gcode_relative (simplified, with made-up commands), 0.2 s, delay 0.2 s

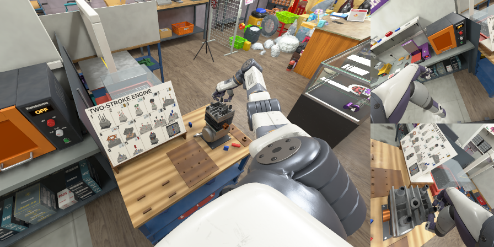R 475 -683 242, 0 1 -100, 83 55 1, 12, tips 17 28 106, 17 66 108, 6 44 74, -10 40 66, -22 39 59. L 395 466 514, 0 -17 -98, -100 -1 0, 96, tips 15 12 123, 21 -106 124, 4 -106 125, -13 -107 122, -28 -104 102. Base. Head -44 47. Camera 107 -55 817, 49 -48 -73, -70 -72 0

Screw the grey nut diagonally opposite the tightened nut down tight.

T1 G91 G1 X0.3 Y-0.6 Z-0.2 A0.1 B0.1 C-1.3 S3.6
T1 M100 (index) -0.5 -2.4 0.1
